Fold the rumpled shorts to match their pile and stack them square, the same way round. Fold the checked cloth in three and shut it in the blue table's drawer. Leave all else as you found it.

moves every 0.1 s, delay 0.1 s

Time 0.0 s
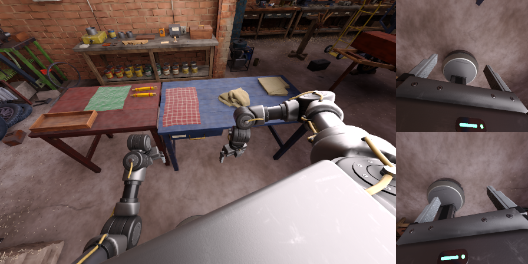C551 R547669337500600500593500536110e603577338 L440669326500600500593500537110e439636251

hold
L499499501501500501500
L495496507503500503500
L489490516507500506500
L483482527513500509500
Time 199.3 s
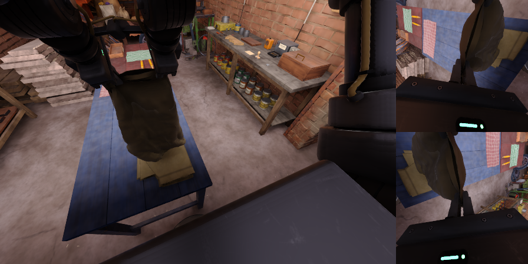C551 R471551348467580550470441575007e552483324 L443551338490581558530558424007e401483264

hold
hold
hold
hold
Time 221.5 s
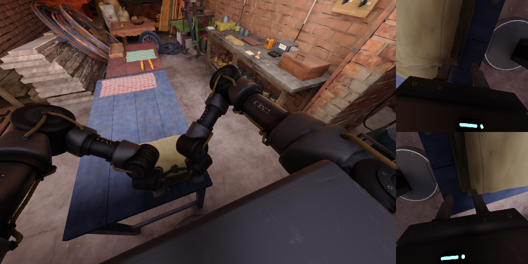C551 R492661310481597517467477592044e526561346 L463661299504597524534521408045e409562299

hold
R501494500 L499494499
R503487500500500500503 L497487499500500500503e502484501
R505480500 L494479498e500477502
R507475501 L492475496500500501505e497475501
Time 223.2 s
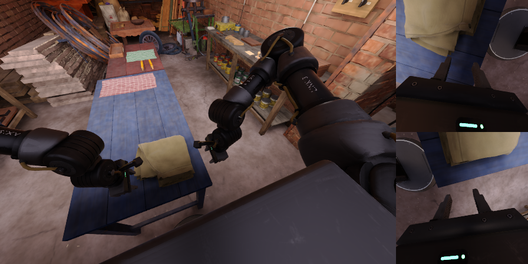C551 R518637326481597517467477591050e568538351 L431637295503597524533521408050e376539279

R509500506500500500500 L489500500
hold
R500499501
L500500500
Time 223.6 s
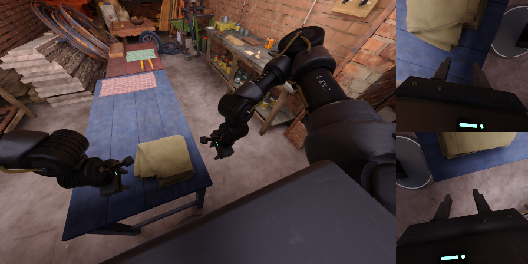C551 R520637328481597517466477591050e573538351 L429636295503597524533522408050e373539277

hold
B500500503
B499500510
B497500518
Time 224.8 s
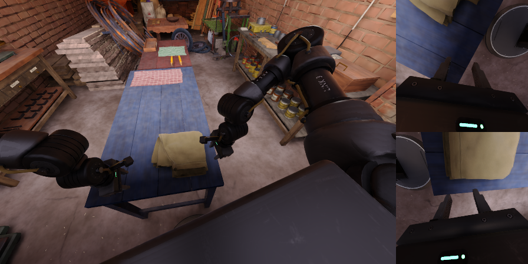C552 R520637328481597517467477592050e570538352 L428636294503597524533522408050e371539273

B490499571
B489499575
B490499577
B489499580
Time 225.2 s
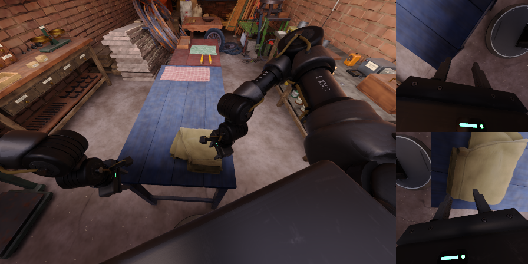C551 R520637328481597517467477591050e573538351 L428636294503597524533522408050e373539276

L500500499 B489499582
R499500500 B488499584
B488499586
B488499586
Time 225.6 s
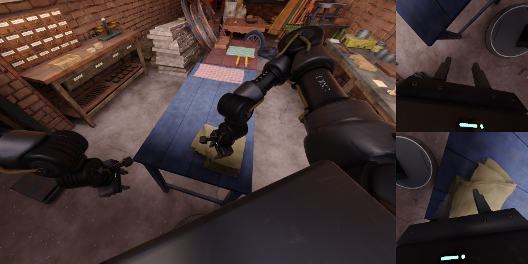C552 R519637328481597517467477592050e568538352 L428636294503597524533521408050e371539271

B488499585
B488499586
B489499583
B489499582
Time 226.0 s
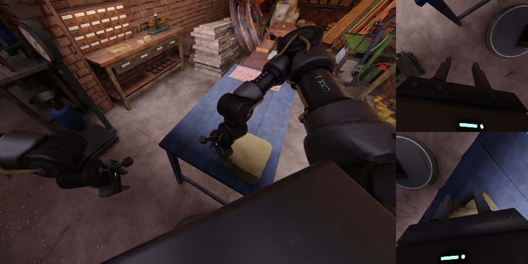C551 R519637328481597517467477592050e569538352 L428636294503597524533522408050e371539272

B489499579
B490499576
B490499573
B490499569
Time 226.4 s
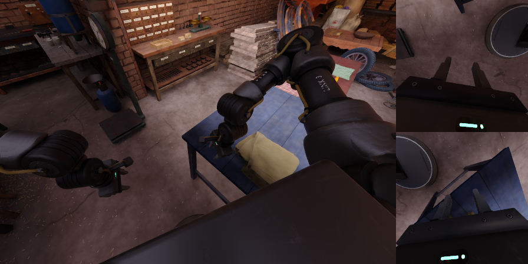C551 R519637328481597517467477591050e569538352 L428636294503597524533522408050e371539272

R501500499 B491499563
B492499559
B493499553
L501500501 B494499547
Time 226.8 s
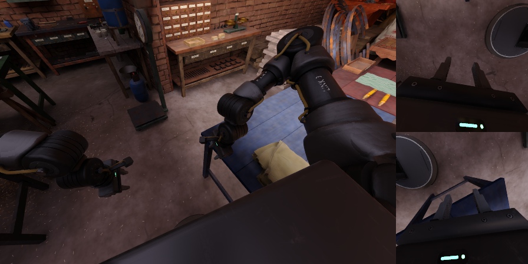C551 R520637328481597517467477591050e573538351 L428636294503597524533522408050e373539276

B495499541
R501500501 B495499535
B496499528
R501499500 B497499521
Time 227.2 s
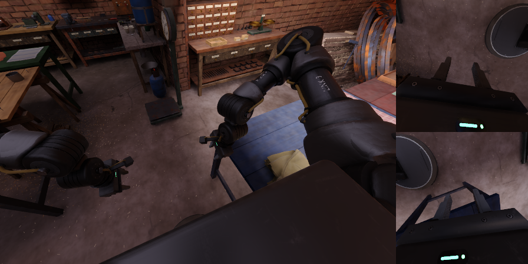C551 R520637328481597517467477591050e572538351 L429636294503597524533522408050e373539275

B498499515
R501500500 L501500501 B499499507
B502499502
B508499500
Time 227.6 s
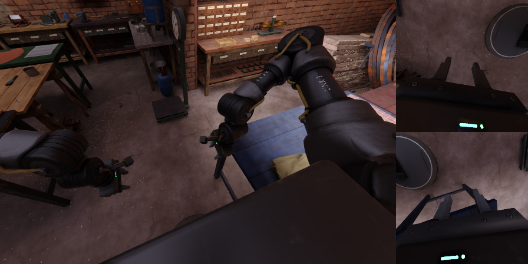C551 R520637328481597517467477591050e573538351 L429636295503597524533522408050e373539277

B516499501
B524500503
B531500505
B538500505
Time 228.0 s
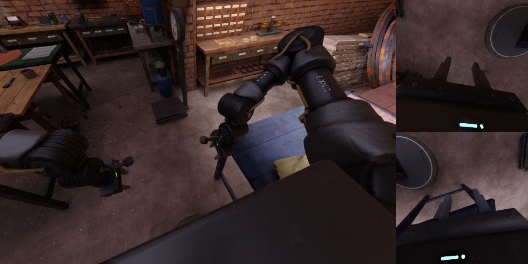C551 R520637328481597517467477591050e573538351 L428636295503597524533522408050e373539277

B545500504
B551500505
B557500505
B561501504
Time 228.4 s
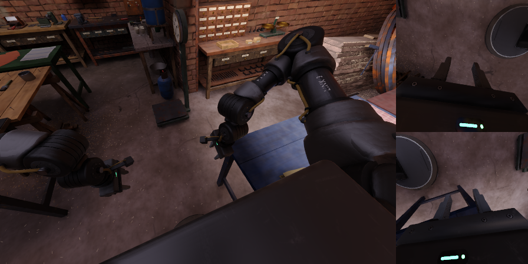C551 R520637328481597517467477591050e571538354 L428636295503597524533522408050e371539280

B565501504
B569501503
B572501501
B573501501
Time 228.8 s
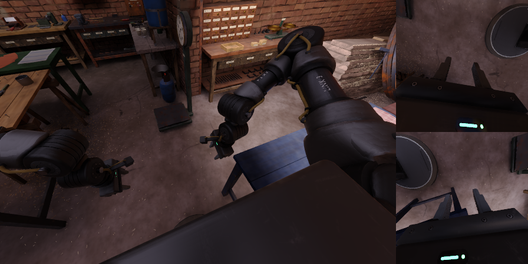C551 R520637328481597517467477591050e571538355 L429636295503597524533522408050e371539281

B573501501
B573501500
R500500500 B571501499
B569500499
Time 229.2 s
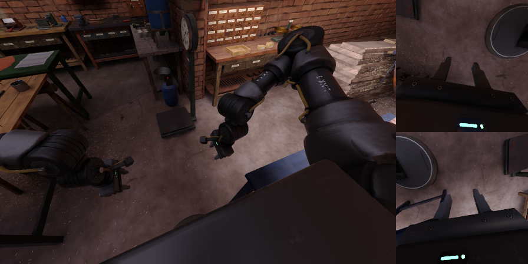C552 R520637328481597517467477591050e572538354 L429636294503597524533522408050e372539280

B565500498
B561500499
B557500500
B552500500
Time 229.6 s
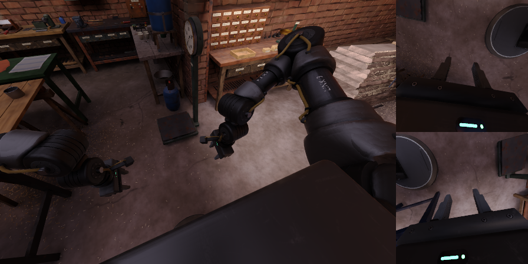C552 R520637327481597517467478592050e572538353 L429636294503597524533521408050e372539279

B547500500
B540500500
B533500500
B525500500
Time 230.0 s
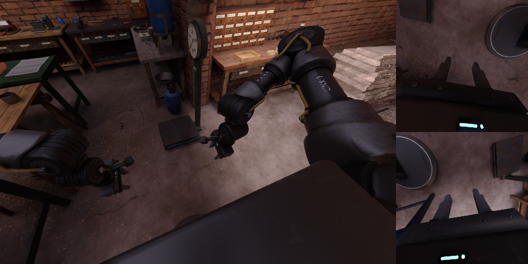C552 R520637327481597517467478592050e573538351 L429637294503597524533521408050e373539277

B518500500
B510500500
B504500499
B504500494
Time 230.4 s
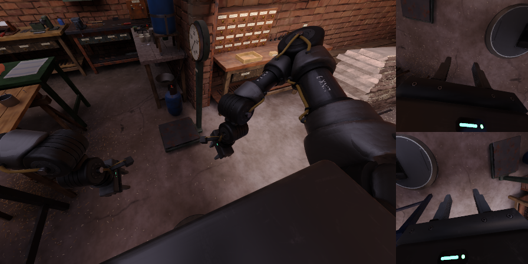C552 R520637327481597517467478592050e573538350 L429636294503597524533521408050e373539276

B508500487
B514500479
L500501503 B520500473
B525500467
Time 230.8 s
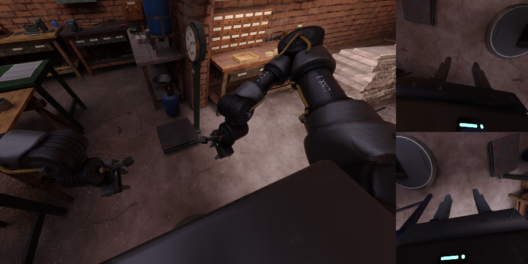C551 R520637328481597517467477591050e573538351 L429636295503597524533522408050e373539277

B529499461
R501500500 B534499453
B538499448
L501500502 B543498443
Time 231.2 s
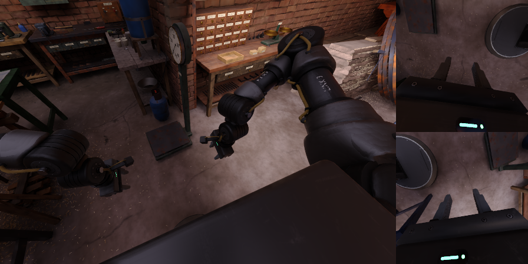C551 R520637328481597517467477591050e573538352 L429636295503597524533522408050e373539278

L501501503 B545498438
B550497432
R501500500 B553497428
B555496426
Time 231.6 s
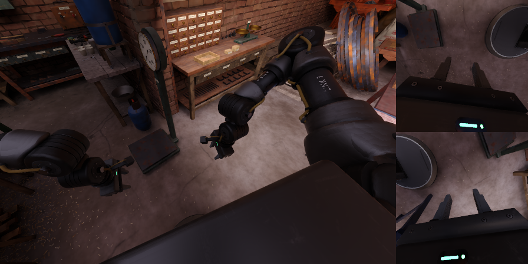C551 R520637328481597517467477591050e576538352 L429636295503597524533522408050e374539283

B557496422
R501500500 B559496420
L501499500 B562495418
B563495416
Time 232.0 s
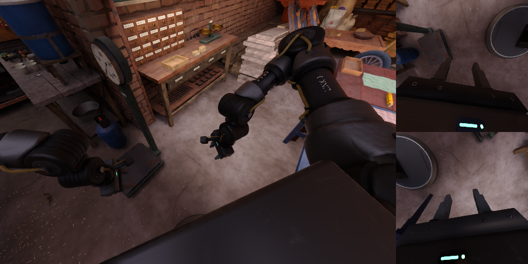C551 R520637328481597517467477591050e574538351 L429636295503597524533522408050e374539277

B563495417
R502500500 B563495416
B563495415
B564494415
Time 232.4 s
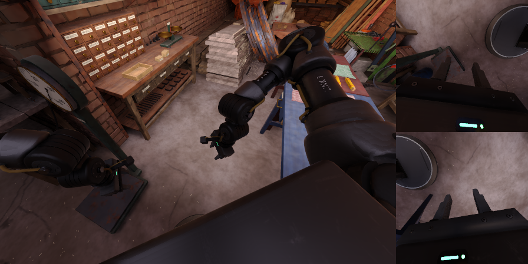C551 R521637328481597517467477591050e574538351 L429636295503597524533522408050e374539277

L501500501 B562495418
B560495421
B558495423
B557495424
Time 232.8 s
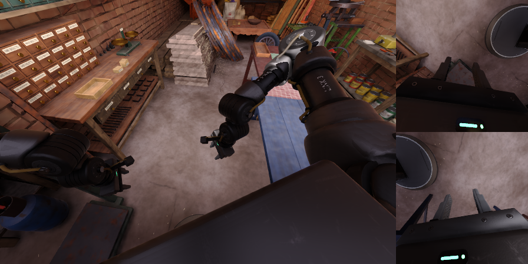C552 R521637327481597517467477592050e574538350 L429636295503597524533521408050e374539277

B554496429
B550496434
B548496437
B545497442
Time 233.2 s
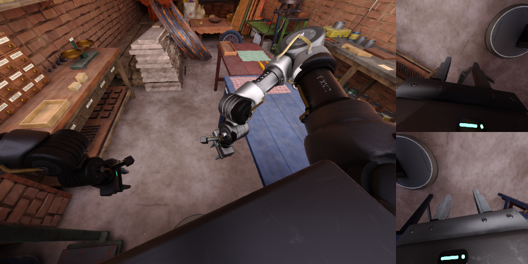C552 R521637327481597517467477592050e574538350 L429636295503597524533521408050e374539277

B540497449
B535497453
R500499498 L500499498 B531498459
R500499499 B527498468
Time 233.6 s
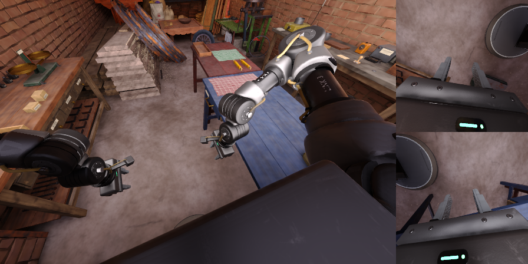C552 R521637327481597517467477592050e575538351 L429636295503597524533521408050e374539280

B522498474
B517498479
R499500499 B511499488
L500499497 B506499493
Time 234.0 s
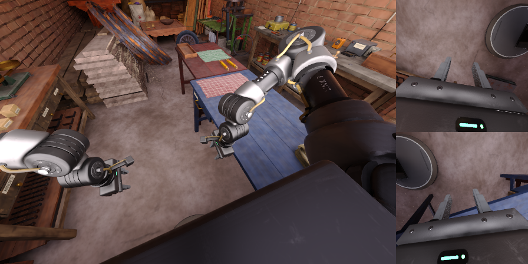C552 R520637327481597517467477592050e573538350 L429636295503597524533521408050e373539276

L499499497 B503499497
B504499497
L500500500 B508499498
B513499499
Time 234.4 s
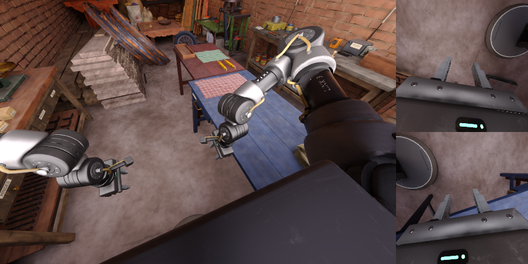C551 R520637328481597517467477591050e573538352 L429636295503597524533522408050e373539278

B518499502
B523499504
B527499507
B532500509
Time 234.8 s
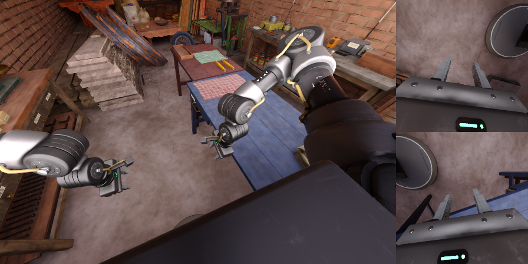C551 R520637328481597517467477591050e572538352 L429636295503597524533522408050e372539279

B536500511
B540500510
B544501510
B549501510
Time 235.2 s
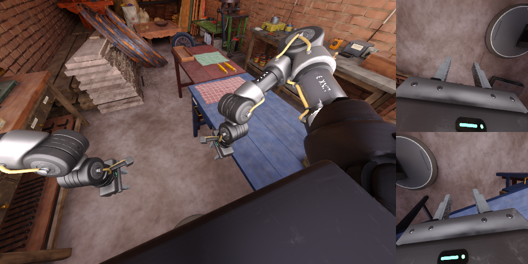C551 R520637328481597517467477591050e572538354 L429636295503597524533522408050e372539279

B552501508
B556501506
B559502506
B563502506
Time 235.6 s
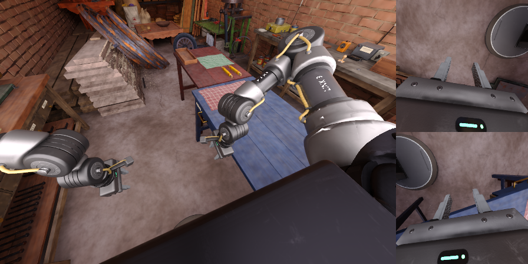C551 R520637328481597517467477591050e573538351 L428636295503597524533522408050e373539277

B564502503
B568502501
B570502501
B572502499
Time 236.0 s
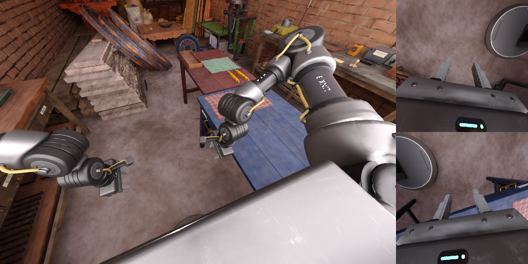C551 R520637328481597517467477591050e571538355 L429636295503597524533522408050e371539281

B573501498
B573501497
B575501498
B577501498
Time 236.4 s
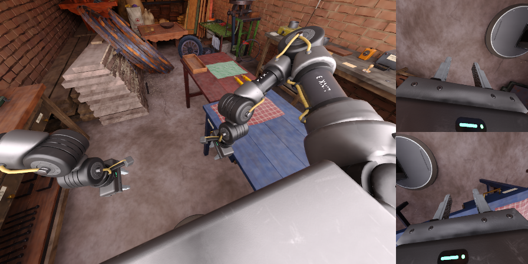C551 R520637328481597517467477591050e571538355 L429636295503597524533522408050e371539281

B576501497
B577501497
B577500497
B575500497
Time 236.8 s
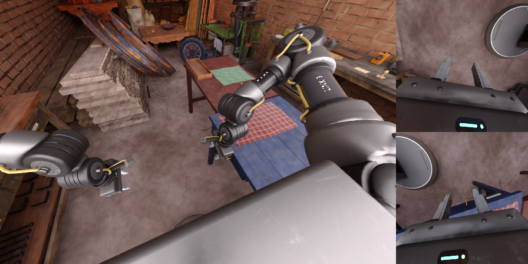C552 R520637328481597517467477591050e573538351 L429636295503597524533521408050e373539276

B574500499
B572501500
B572500500
B570500498
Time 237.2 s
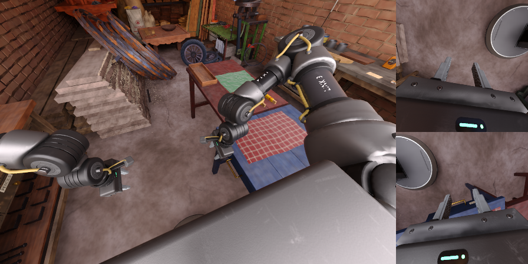C551 R520637328481597517467477591050e572538354 L429636295503597524533522408050e371539281

B568500499
B567500500
B564500500
B561500500
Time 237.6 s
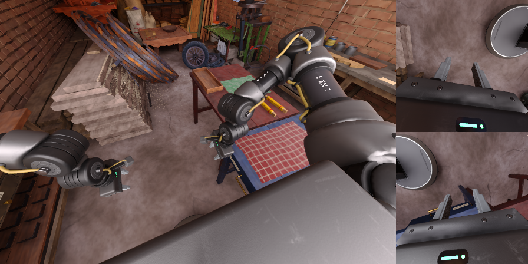C552 R520637328481597517467477591050e572538354 L429636295503597524533522408050e372539280

B557500500
B554500499
B550500499
B546500500
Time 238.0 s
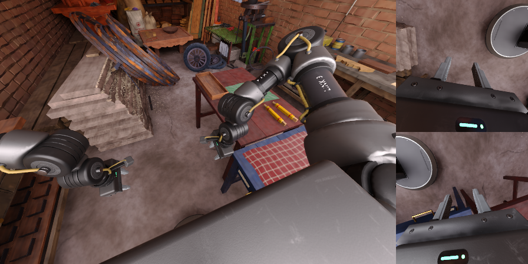C552 R520637327481597517467477592050e573538350 L429636294503597524533521408050e373539276

B543500500
B538500500
B534500500
B530500500
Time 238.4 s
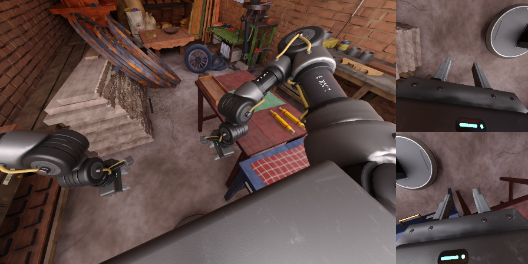C552 R520637327481597517467477592050e573538352 L429636294503597524533521408050e372539278

B525500500
B520500500
B515500500
B511500501
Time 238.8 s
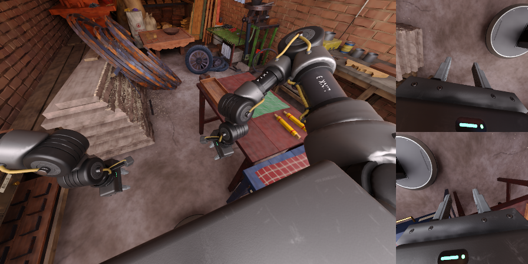C552 R520637327481597517467478592050e573538350 L429636294503597524533521408050e373539276

B506500501
B502500500
B501500496
B502500489
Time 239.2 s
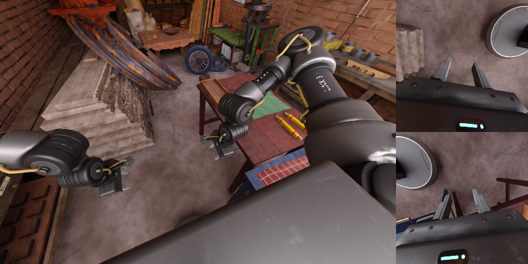C552 R520637328481597517467477592050e574538351 L429636295503597524533521408050e373539277

B503500481
B505500473
L501500501 B506500467
R501500500 L501500501 B507500460
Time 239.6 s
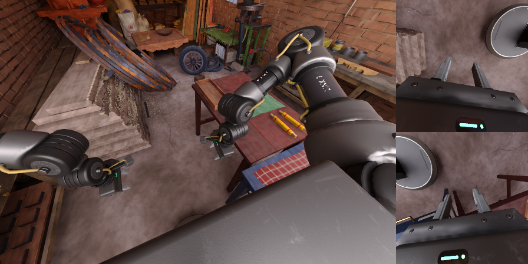C551 R520637328481597517467477591050e575538350 L429636295503597524533522408050e374539279

B508500454
B509500448
B510500442
R501500501 B511500438
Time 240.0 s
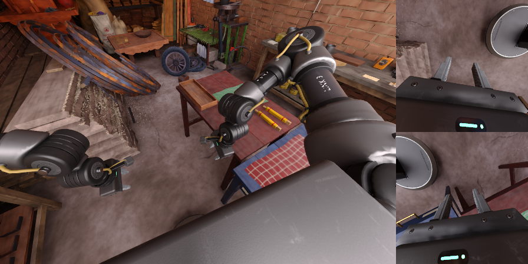C551 R520637328481597517467477591050e573538351 L429636295503597524533522408050e373539277

B512500432
R501500500 L501500500 B513499428
B514499424
B514499422
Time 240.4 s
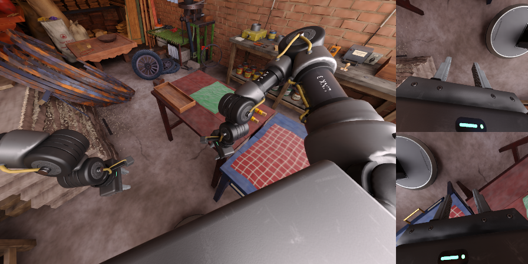C551 R520637328481597517467477591050e574538351 L429636295503597524533522408050e373539277

B514499419
L500499500 B515499415
B515499415
B515499414
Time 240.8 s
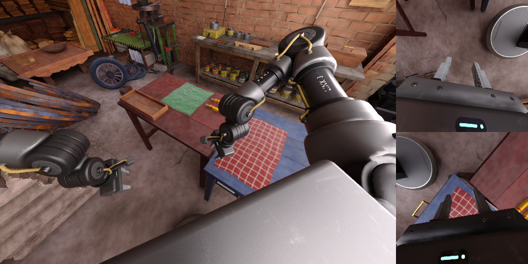C551 R520637328481597517467477591050e574538351 L429636295503597524533522408050e373539277

L501500500 B515499413
B516499412
B516499412
B515499414
